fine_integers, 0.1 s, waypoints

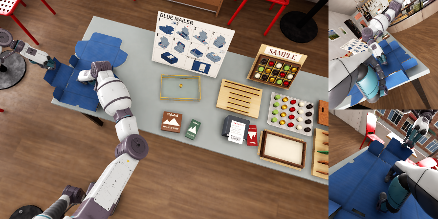R 735 130 799, -1 1 -100, -2 100 1, 22, tips 24 29 131, 25 89 133, 9 54 90. L 732 337 898, 1 -15 -99, -10 98 -15, 0, tips 24 -41 133, 29 -60 133, 9 -55 78. Base. Camera 377 -411 1936, 29 6 -96, 29 -96 2
73474,12962,79936,300,-31307,-169,2238,2433,2876,13124,2529,8884,13252,882,5425,8960,73181,33747,89761,-1601,31272,-2415,0,2412,-4126,13252,2871,-5970,13339,887,-5543,7849,0,0,0

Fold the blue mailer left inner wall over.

73256,12574,79139,328,-31246,-151,2479,2422,2687,13336,2532,8880,13444,883,5442,8837,73483,32345,86531,-1651,31396,2183,0,2648,-5596,12634,3170,-4770,12443,886,-5461,7897,-4,10,6
